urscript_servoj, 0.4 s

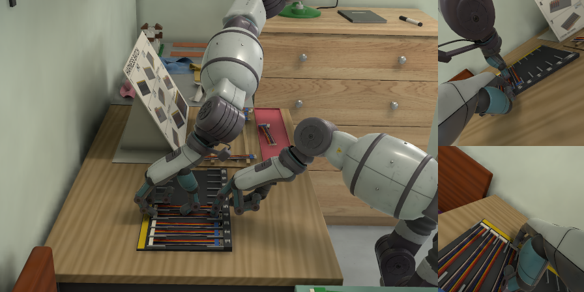R joints 86 10 -114 83 32 -58 96, 692 143 11, 0 1 -100, 99 10 1, 33, tips 23 21 136, 23 96 139, 8 54 93. L joints 7 29 -26 122 -1 -69 40, 508 161 13, 7 -1 -100, -100 -2 -7, 0, tips 44 -96 117, 40 -137 149, 7 -50 81. Torso joints 543. Base. Camera 594 1237 697, -1 -91 -42, -100 0 3
servoj([1.5005, 0.1832, -1.9841, 1.4499, 0.5610, -1.0206, 1.6746]) # right
rq_move(184) # right
set_thumb([0.023, 0.021, 0.136]) # right
set_index([0.023, 0.096, 0.139]) # right
set_middle([0.008, 0.054, 0.093]) # right
servoj([0.1256, 0.5053, -0.4501, 2.1233, -0.0188, -1.2067, 0.6935]) # left
rq_move(255) # left
set_thumb([0.044, -0.096, 0.117]) # left
set_index([0.040, -0.137, 0.149]) # left
set_middle([0.007, -0.050, 0.081]) # left
set_torso([0.543])
set_base([0.000, 0.000, 0.0000])

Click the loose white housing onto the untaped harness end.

servoj([1.5074, 0.1743, -1.9756, 1.4106, 0.6568, -0.9924, 1.5978]) # right
rq_move(219) # right
set_thumb([0.022, 0.020, 0.138]) # right
set_index([0.027, 0.073, 0.133]) # right
servoj([0.1613, 0.4986, -0.4606, 2.0966, 0.0252, -1.2788, 0.6697]) # left
set_index([0.037, -0.119, 0.154]) # left
set_middle([0.007, -0.050, 0.080]) # left
set_torso([0.540])
set_base([0.000, 0.000, 0.0001])
